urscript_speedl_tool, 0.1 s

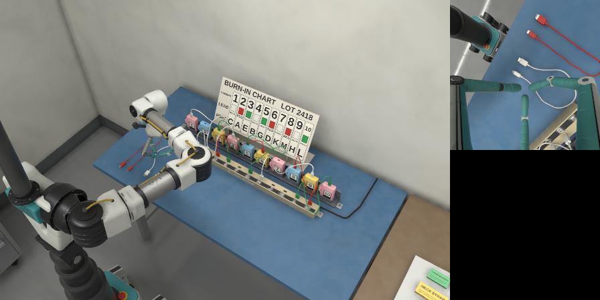R -348 1442 1215, -12 98 -15, 51 19 84, 17, tips 0 -15 167, 13 7 167, -13 7 167. Base. Camera 2300, -3 75 66, 100 4 0

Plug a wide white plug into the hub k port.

speedl(in_tool([0.069, 0.001, 0.136, 0.31, -0.05, 0.04]), a=5)
rq_move(231)
set_thumb([0.000, 0.000, 0.000])
set_index([0.000, 0.000, 0.000])
set_middle([0.000, 0.000, 0.000])
set_base([0.000, 0.000, 0.00])
